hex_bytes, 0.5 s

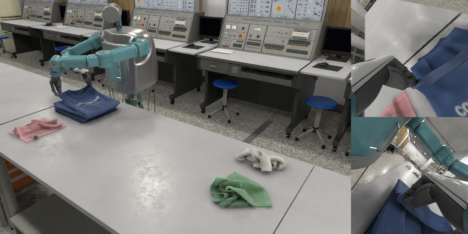R -596 660 1955, 32 91 -25, 72 -41 -56, 0, tips 14 39 125, 21 48 125, 8 49 125. L -736 661 1768, 21 97 -15, 78 -26 -57, 0, tips 15 -42 125, 22 -51 126, 4 -51 125. Base. Camera 1598, 0 42 91, 100 0 0

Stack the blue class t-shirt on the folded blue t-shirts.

7F86199036D980280AFFF8008008008008008008008008008086599457827FE800FFF800800800800800800800800800800800800
